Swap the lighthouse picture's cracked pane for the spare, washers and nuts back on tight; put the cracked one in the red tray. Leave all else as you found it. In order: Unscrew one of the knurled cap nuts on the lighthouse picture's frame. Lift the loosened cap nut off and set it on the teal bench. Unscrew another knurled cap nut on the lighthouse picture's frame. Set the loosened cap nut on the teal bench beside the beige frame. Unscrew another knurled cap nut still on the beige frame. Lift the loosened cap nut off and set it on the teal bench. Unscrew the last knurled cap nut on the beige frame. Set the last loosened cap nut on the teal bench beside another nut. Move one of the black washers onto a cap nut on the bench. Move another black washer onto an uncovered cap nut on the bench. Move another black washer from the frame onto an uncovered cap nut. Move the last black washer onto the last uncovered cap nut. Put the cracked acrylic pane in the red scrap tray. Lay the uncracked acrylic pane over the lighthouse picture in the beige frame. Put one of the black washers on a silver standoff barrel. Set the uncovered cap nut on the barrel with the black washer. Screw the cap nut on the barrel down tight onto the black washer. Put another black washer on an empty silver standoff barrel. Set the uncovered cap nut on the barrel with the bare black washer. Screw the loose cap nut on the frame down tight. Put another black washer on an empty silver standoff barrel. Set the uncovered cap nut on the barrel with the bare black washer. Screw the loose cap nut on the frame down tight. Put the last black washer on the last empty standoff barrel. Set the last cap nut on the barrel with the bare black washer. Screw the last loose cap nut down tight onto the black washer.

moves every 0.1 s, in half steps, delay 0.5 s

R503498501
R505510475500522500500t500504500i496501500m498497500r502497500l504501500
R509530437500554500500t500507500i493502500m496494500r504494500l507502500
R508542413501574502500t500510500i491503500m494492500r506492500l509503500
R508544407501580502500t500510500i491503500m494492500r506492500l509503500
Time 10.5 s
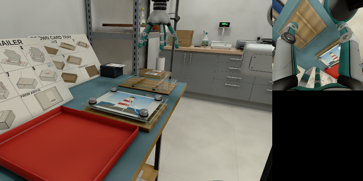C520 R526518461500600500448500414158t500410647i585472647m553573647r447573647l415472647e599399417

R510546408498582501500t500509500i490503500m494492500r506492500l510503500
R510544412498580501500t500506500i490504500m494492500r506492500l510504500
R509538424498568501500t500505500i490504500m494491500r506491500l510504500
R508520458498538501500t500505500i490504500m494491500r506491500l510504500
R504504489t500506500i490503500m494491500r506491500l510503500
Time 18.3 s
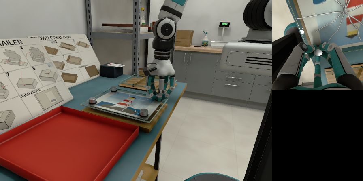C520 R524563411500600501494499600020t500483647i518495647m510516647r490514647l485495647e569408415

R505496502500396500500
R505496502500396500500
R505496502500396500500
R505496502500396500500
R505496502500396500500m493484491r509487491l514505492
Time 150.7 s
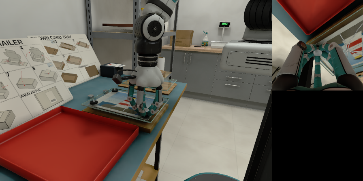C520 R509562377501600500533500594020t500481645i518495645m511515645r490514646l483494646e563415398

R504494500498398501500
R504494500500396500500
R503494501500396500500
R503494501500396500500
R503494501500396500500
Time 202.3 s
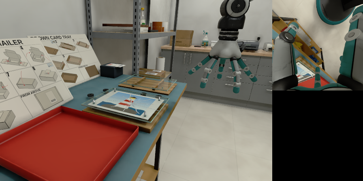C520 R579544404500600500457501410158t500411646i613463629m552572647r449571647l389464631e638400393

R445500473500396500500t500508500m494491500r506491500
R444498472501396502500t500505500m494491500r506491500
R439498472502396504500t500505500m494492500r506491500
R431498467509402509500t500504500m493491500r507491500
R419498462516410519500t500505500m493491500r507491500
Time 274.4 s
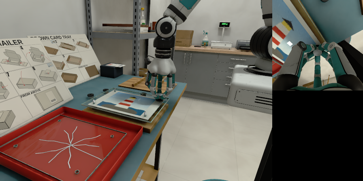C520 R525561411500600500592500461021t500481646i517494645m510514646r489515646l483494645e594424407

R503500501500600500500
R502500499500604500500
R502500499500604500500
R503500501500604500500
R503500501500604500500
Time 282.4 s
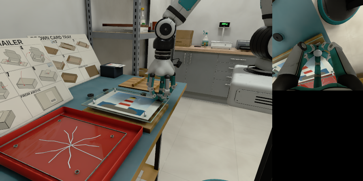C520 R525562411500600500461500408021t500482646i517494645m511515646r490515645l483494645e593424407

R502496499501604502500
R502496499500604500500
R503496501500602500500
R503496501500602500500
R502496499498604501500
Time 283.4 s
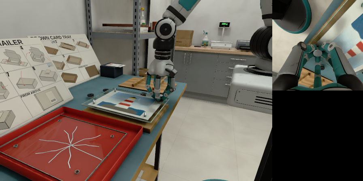C520 R525563411501600500430500571021t500482646i517494645m510515646r489515645l483494645e593424407

R503496501501604502500
R503496501501604502500
R503496501500604500500
R501496502500604500500
R501496502500590500500t500507496i493503496m496492495r503493496l507502496
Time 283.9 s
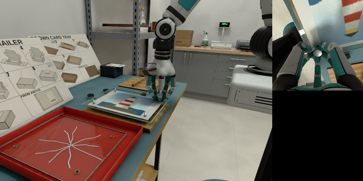C520 R525563411501600500521500598021t500482646i517494645m510515646r489515645l483494645e592424407

R503496501500550500500t500502499i498501499m499498499r501498499l502500499
Rt500499500i501500500m500501500r500501500l499500500
R502496499501498502500
R502496499501484502500t500499500i501500500m501500500r499500500
R503498501500446500500t500499500m501500500r499500500l499499500
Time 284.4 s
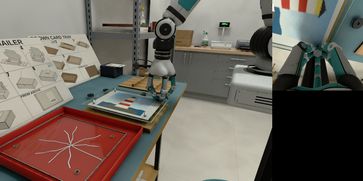C520 R525563411500600500592500538021t500482646i517494645m510515646r489515645l483494645e592424407

R503498501499412498500t500496500i503499500m502502500r498502500l497499500
R503498501500400500500m502502499l496499500
R503498501500398500500
R503498501500396500500t500498500i502499500m502502500
R503500501498396501500i502499501r499501501l498499501
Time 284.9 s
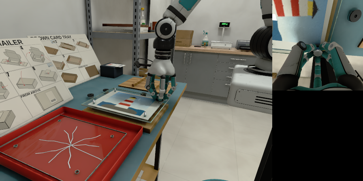C520 R525562411500600500594500535025t500480646i519494646m511517646r488517646l482494646e593424407

R503500501498396501500i502499501r499501501
R503498501500398500500m501501501r499502501
R503498501500398500500t500499500i501500500
R503498501500396500500i501500500
R503498501500396500500l499500500
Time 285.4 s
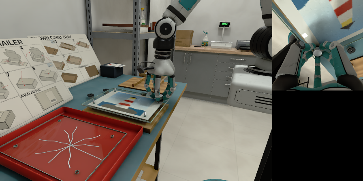C520 R525562411500600500525500597032t500476646i522493646m514519646r486519646l478493646e593424407

R503498501500398500500
R503498501500398500500
R503498501500396500500
R503498501500396500500
R501498502500398500500
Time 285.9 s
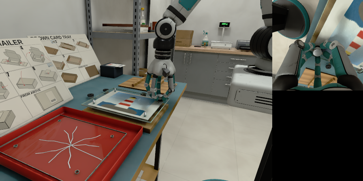C520 R525562411500600500434500575035t500475646i524492646m515521647r485520647l477492646e593424407

R501498502500398500500
R503500501500396500500
R503500501500396500500
R503498501500396500500
R503498501500398500500
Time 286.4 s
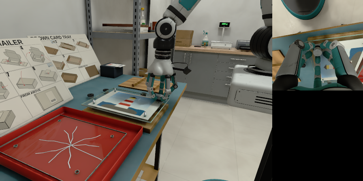C520 R525562411500600500401500487035t500475646i524492647m515521647r485521647l476492646e593424407

R503498501500398500500
R501498502500396500500
R500498500500396500500
R502498499498398501500
R503498501498398501500
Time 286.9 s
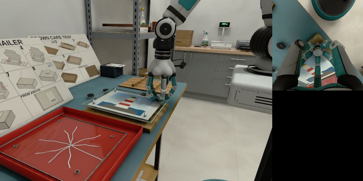C520 R525562411500600500456500410035t500475646i524492647m515521647r485521647l476492646e593424407

R503498501501396502500
R503498501501396502500r500499500
R503498501500426500500t500503500i496501500m498497500r502496500l503501500
R503498501500468500500t500504500i495501500m497496500r503495500l504501500
Rm497496500r503495500l504501500
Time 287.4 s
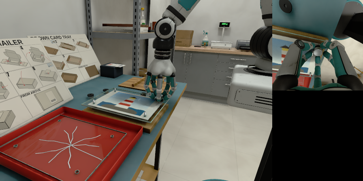C520 R525562411500600500549499413035t500475646i524492647m515521647r485521647l476492646e593424407

Rt500504501i496501500m497496500r503497500l504501500
Rt500504501i497501500l504501500
Rt500502499i496502498m497496497r503496497l504501498
Rt500504496i492503495m494492494r506492494l507503495
R501500502500528500500t500505496i490503494m493491494r507491494l508503495
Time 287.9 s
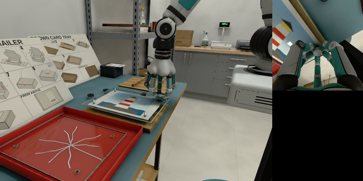C520 R525562411500600500592500460028t500478646i521493647m513518647r487517647l478493646e593424407

R501498502500570500500t500504498i493503496m495493496r505493496l506502497
R501496502500596500500t500504498i492503496m495492496r506492495l507502497
R501496502500604500500t500505497i491504495m494491495r506490494l508502496
R501496502501604502500t500507496i488505493m492490493r508488493l510503494
R501496502501604502500
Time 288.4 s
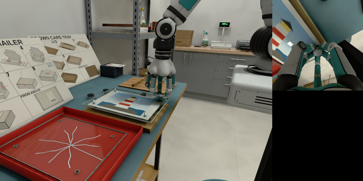C520 R525563411500600500590500457022t500481645i517494646m511515646r489515646l483494645e593424407

R503496501500604500500m492490493
R503496501500604500500r507489493
R503496501500602500500
R503496501500602500500
R503496501500604500500
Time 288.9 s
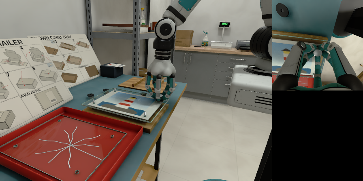C520 R525563411500600500522500402021t500481645i517494646m511515646r490514646l483494645e593424407

R503496501500604500500
R503496501500604500500
R503496501500604500500
R504496500501604502500
R504496500501604502500
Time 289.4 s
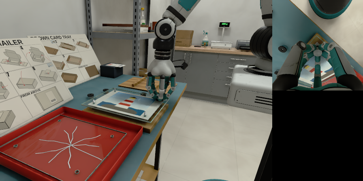C520 R525563411500600500431500428020t500481645i517494646m511515646r490514646l483494645e593424407

R502496499500604500500
R502496499499604498500
R502496499500604500500
R503496501500604500500
R502496499500602500500
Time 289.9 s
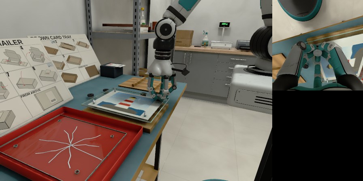C520 R525563411500600500402500517020t500481645i517494645m511515645r490514646l483494645e593424407

R502496499501602502500
R502496499501604502500
R502496499498604501500m494490494r507488493l510503495
R501496502498604501500
R501496502500604500500
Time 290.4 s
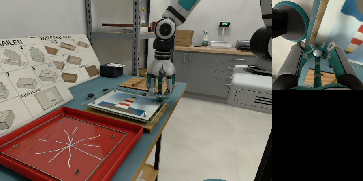C520 R525563411501600500460500592020t500481645i517494645m510515645r490514646l483494645e592424407

R500496500500604500500
R500496500501604502500
R501496502501596502500t500505498i491504495m495492496r506491495l508502496
R501496502500558500500t500502499i497501498m498497498r502497498l503501498
Rt500499500i501500500m500501500r499500500l499500500
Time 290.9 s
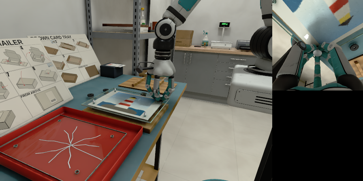C520 R525563411500600500554500584020t500481645i516494645m511514645r489514646l483494645e592424407

hold
R501496502501490502500t500499500i501500500m501500500r500500499
R501498502500454500500t500499500m501500500r500500499l500499500
R503498501500418500500t500497500i502499500m502502500r499502500l498499500
R503498501500400500500t500498500i502499500m501502499r499502499l498499499
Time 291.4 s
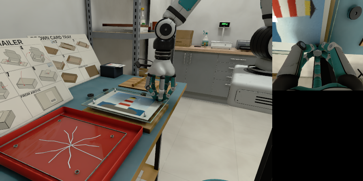C520 R525563411500600500597500525022t500480645i517493646m511515646r489514646l482494645e592424407

R503498501500396500500t500499500l498500499
R503500501500398500500l499500500
R503500501500398500500t500499501i503499501m502502501r499503501l498500501
R504498500500396500500t500498501
R504498500500396500500i503500501m502502501l498500501
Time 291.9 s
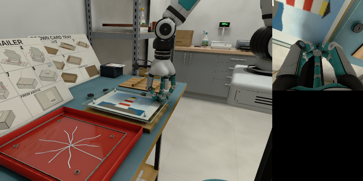C520 R525562411500600500578500563027t500478645i519493646m512517646r487517646l480492646e593424407

R503498501500398500500i502500500r499501500
R503498501499398498500t500499500i502500500r499501500
R503498501499396498500
R501498502500396500500
R501498502498398501500
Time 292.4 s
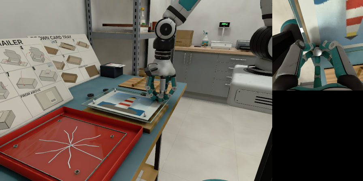C520 R525563411500600501491499600032t500476646i522492646m514519646r486519646l478492646e593424407

R503498501498398501500
R503498501500396500500
R503498501500396500500
R503500501500396500500
R503500501500398500500
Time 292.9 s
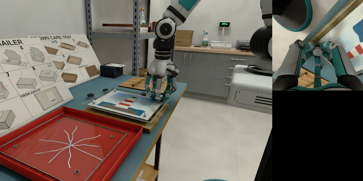C520 R525562411500600500408500540035t500475646i524492646m515520646r485521646l477492646e593424407

R503498501500398500500
R501498502500396500500
R501498502501396502500
R503498501500398500500
R503498501500398500500
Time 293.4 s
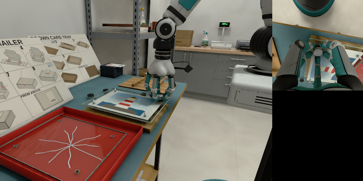C520 R525563411500600500411500454035t500475646i524492646m515520646r485521646l477492646e593424407

R500498500500396500500
R502498499500396500500
R503498501500398500500
R503498501498398501500
R503498501498396501500
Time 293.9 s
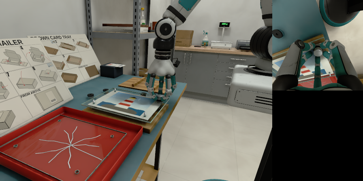C520 R525562411500600500488500401035t500475646i524492646m515520646r485521646l477492646e593424407

R503498501500416500500t500502500i497501500m498498500r502498500l502501500
R503498501501460502500t500504500i496502500m497497500r503496500l504502500
Rt500504500i496502500m497496500
R503498501500500500500t500504500i495502500m497496500r503496500l504501500
Rt500501500i498500500m499499500r501499500l501500500
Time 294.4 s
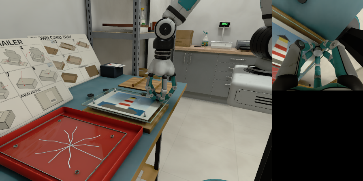C520 R525562411500600500576500435035t500475646i524492646m515520646r485521646l477492646e593424407

Rt500503498i494502497m497495497r504495497l505502497
Rt500506496i490503494m494491494r507491494l510503494
R501500502500520500500t500509495i487504492m491488492r509488492l514505492
R501498502500562500500
R501496502500592500500t500507497i489504494r507489493l512504494
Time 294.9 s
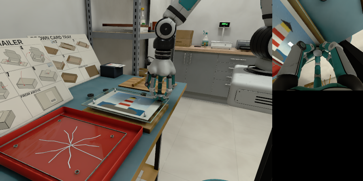C520 R525562411500600500591500459025t500480646i519494647m512517647r488517647l481494646e593424407

R501496502501602502500
R501496502501604502500
R501496502500604500500m491490493
R501496502500604500500
R501496502500604500500
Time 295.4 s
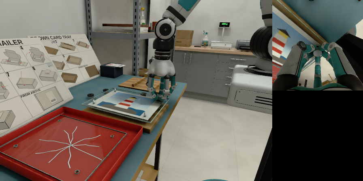C520 R525563411500600500574500433021t500482644i516495645m511515645r490515645l483494645e592424407

R501496502501602502500
R501496502501602502500
R501496502500604500500
R501496502500604500500
R501496502500604500500
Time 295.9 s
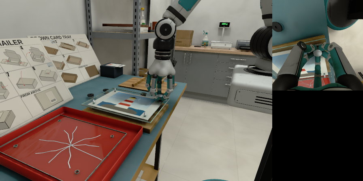C520 R525563411500600500485500401021t500482645i517495645m511515645r490515645l483494645e592424407

R503496501500604500500
R503496501500604500500
R503496501501604502500
R503496501501604502500
R503496501500602500500
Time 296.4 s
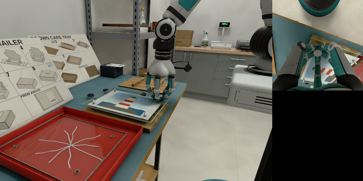C520 R525563411500600500410501457021t500482645i517495645m511515645r490515645l483494645e592424407

R503496501500602500500
R503496501500604500500
R503496501500604500500
R503496501501604502500
R503496501501604502500
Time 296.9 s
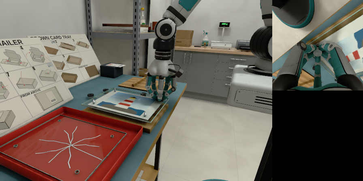C520 R525563411500600500414500551021t500482645i517495645m511515645r490515645l483494645e593424407

R503496501500604500500
R503496501500604500500
R503496501500604500500m490491493l511505494
R503496501501604502500
R503496501501604502500
